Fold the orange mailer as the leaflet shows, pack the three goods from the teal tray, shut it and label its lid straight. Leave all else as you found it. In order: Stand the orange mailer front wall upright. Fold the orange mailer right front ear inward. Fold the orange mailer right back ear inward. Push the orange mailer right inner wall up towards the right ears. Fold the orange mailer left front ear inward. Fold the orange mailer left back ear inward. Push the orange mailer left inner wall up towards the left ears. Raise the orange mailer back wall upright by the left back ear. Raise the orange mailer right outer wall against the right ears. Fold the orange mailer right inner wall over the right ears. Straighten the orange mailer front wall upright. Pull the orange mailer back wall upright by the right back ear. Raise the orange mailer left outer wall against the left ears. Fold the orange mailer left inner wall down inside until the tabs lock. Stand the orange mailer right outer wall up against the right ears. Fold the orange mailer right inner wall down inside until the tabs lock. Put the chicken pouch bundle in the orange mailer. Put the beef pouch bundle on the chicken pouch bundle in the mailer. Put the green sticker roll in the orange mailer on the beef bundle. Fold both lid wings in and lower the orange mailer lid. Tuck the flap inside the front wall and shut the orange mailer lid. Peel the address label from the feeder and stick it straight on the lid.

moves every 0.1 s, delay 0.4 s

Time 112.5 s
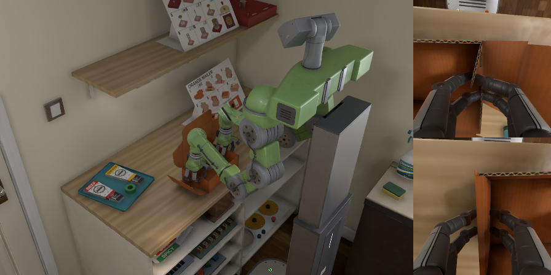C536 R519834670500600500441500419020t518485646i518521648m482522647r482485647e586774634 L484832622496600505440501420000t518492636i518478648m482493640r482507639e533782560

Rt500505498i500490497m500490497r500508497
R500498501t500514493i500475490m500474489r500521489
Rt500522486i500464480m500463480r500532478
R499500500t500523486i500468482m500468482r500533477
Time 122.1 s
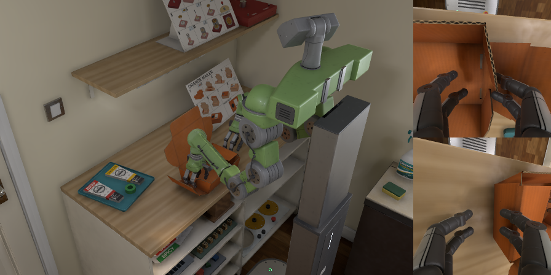C536 R529830681478593470445463425048t518476647i518540646m482541646r482475646e592773640 L484833621496600503441500420065t518526644i518445649m482460648r482529641e534782559

Rm500501500 L500489499i500496500m500489498
Rm500501499 L500471499i500496500m500492499
Rm500501497 L502459503i500496499m500494499
Rm500503497 L507458508i500495499m500495499
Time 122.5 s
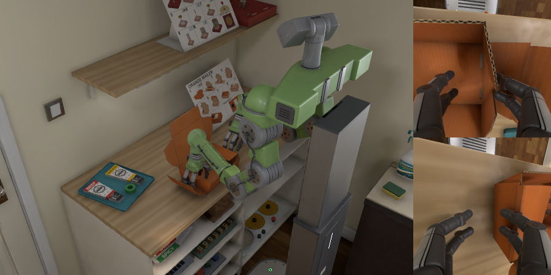C536 R529830681478593470445463425049t518476647i518541646m482541648r482475646e592773640 L484833621496600503441500420070t518525644i518439649m482441646r482531641e534782559

Rm500502498 L514466515500500498500i500495499m500495499
Rm500500501 L522478521500500494500t500502501i500495499m500499501r500499503
L527493528502500491500t500503502i500495499m500502503r500497503
L528509533505500492500t500503502i500496499r500496503e498502513
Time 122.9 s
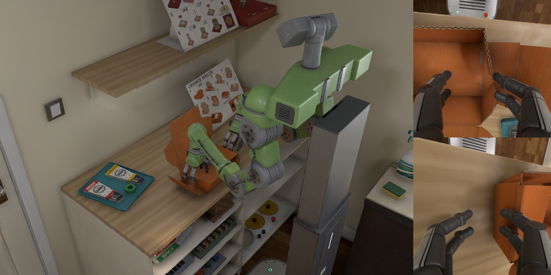C536 R529830681478593469445463425049t518476647i518541646m482541646r482475646e592773640 L484821622495600504441500419075t518525644i518434649m482431645r482531641e532778562

L526523532507500494500t500502501m500501502r500498503e501508507
Re500498500 L522534527506500495500m500498500r500501502
L517536520505500497500t500501500m500496499
L512533515i500500499m500496499r500501501
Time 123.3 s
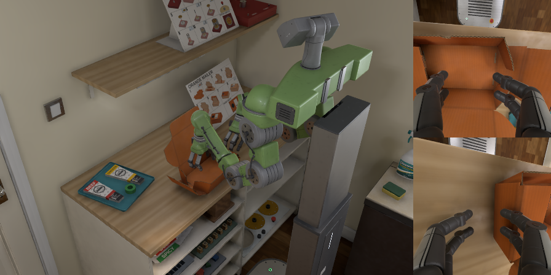C536 R529830681478593470445463425049t518476647i518541646m482542646r482475646e592773640 L493814632504600505441506420084t518528646i518428647m482429646r482530644e531776568

L511528511i500499499
Ri500505501m500505500 L511528510i500499498
Ri500512501m500513501 L513530512i500497499m500497500
R500502503500500500500i500516500m500516500 L500501503500500500500m500498500
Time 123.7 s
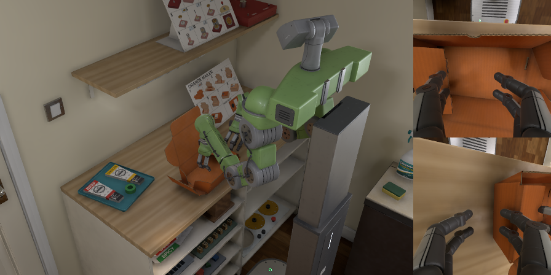C536 R529829681478593470445463425048t518476647i518540646m482539647r482475646e592772641 L501827643509599512442515420086t518529646i518427647m482428647r482529646e532780569

R499503504i500516500 L499502503498500500500i500500501m500496500 B500500500
Ri500515500m500515500 Li500499501m500493498
Lm500491497
Ri500494500m500495500 L502502497m500488495
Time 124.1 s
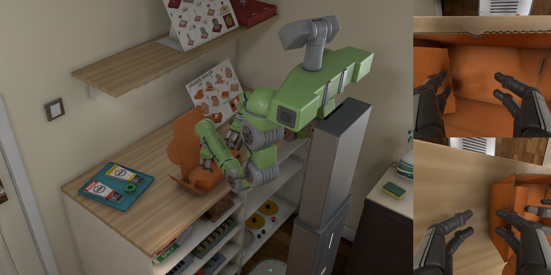C536 R530828681477593470445462425041t518476647i518533647m482532646r482475646e592772641 L503829646513597522442525423084t518529646i518429647m482432648r482530647e532782567

Ri500490499m500491500 Li500498499m500493496
Ri500488499m500489499 Li500497499m500501500
Ri500493499 Li500499499m500505502
Ri500502500m500499499 Li500499499m500506503
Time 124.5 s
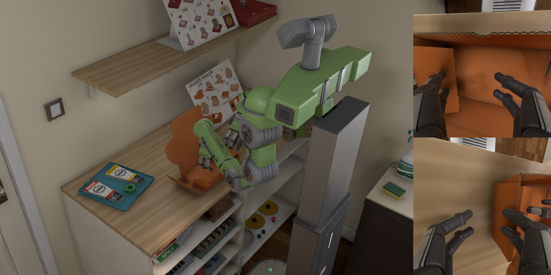C536 R530829683477593470445462426053t518476647i518545647m482545647r482475646e592772641 L502828648514597521442525423086t518529646i518427647m482423646r482530647e531782568

Ri500506500m500506500 Li500499499m500505502
Ri500506501m500507501 L500500499t500502500i500505501m500506501r500501500
R502499501i500510501m500507501 L498491496i500510501m500511501
R502499502i500512501m500509501 L496479493i500514501m500514501
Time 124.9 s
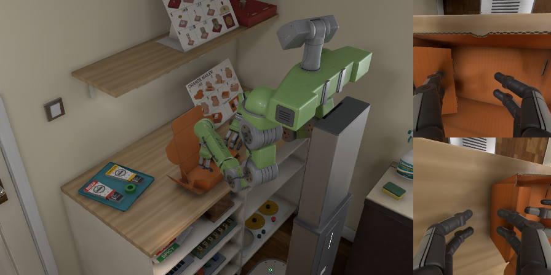C536 R529829682478593470445463425042t518476647i518534646m482534646r482475646e592772641 L503829647513597520442524422090t518529646i518423646m482421645r482530647e531782569

R502498503i500508500m500506500 L493474490499500502500i500513500m500512500
R502498503i500502499m500501500 L491475489499500502500i500512500m500511500
Ri500496499m500497500 L486485484497500503500i500512500m500511499
Ri500495500 L480495479496500504500i500512500m500511500
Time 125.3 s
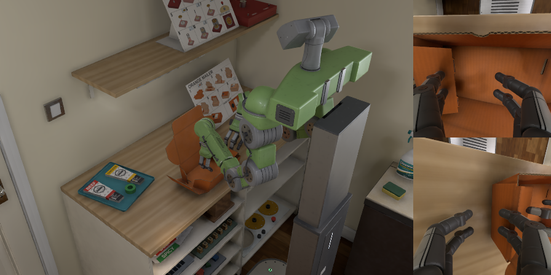C536 R530829683478593470445462425050t518476647i518542647m482540647r482475646e592772641 L502826647513597520442523422085t518531646i518430646m482431647r482530647e531781569

Ri500494500 L477500477495500505500i500512500m500512500
Ri500494500 L477501476495500506500i500512500m500512500
Ri500498500 L477500477496500506500i500512500m500512500
Rm500500499 L478501476496500506500i500512500m500512500
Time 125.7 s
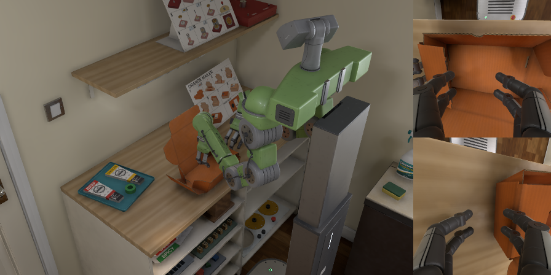C536 R530828684478593470445463425052t518476647i518544646m482543647r482475646e592772642 L497818641509598517441519422069t518531646i518446647m482446646r482531647e530779567

Ri500502500 L478500477495499506500t500499500i500502500m500502500r500498500
L478500477495499506500t500491499i500509499m500510499r500488498
Rm500501500 L478500477495500506500t501500500i500504500m500504500r500501500
L479500478496500505500t500502500i500505500m500505500r500503500
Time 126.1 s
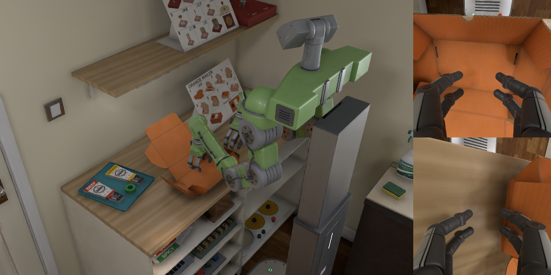C536 R530828684478593470445463425047t518476647i518539646m482541647r482475646e592772642 L487818631502599511440510421055t518531646i518461647m482460647r482531647e530778565

L486501485497500503500
Rm500501501
hold
Rm500501501 L501499499
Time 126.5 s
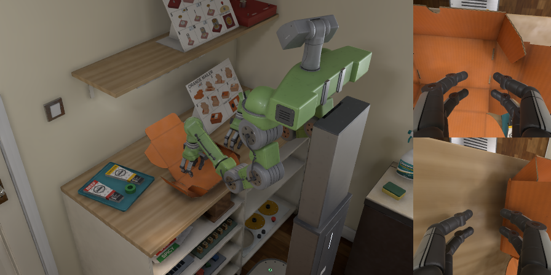C536 R530828684478593470445463425049t518476647i518541646m482540646r482475646e592772642 L478819622494600504440500420044t518528646i518468646m482468646r482526646e530778562

Rm500501501
hold
R501499498m500501500
Rm500500499
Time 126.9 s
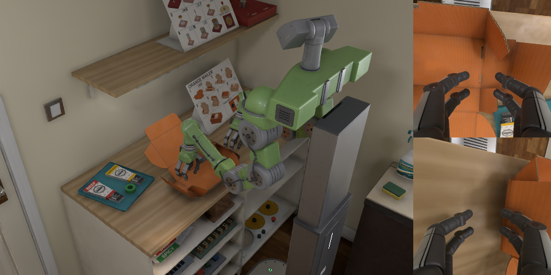C536 R530828684478593470445463425049t518476647i518541646m482541647r482475646e592772642 L475819619492600503440497420046t518531646i518469646m482469646r482530646e530777562

R501499498
hold
hold
R503501502 L520500491499513502500t500499500i500502500m500502500r500498500
